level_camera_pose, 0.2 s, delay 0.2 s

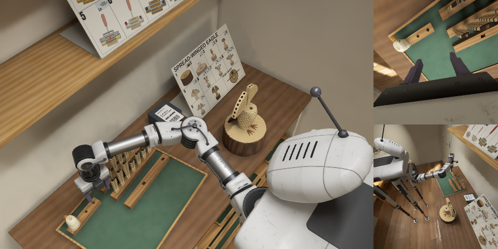R -334 1187 651, 0 100 0, 73 0 68, 66. Base. Camera 2209, -1 78 63, 100 1 0
R417797413500600500573500568066 B500500500

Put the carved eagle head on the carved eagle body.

R394805399499600499556501583066
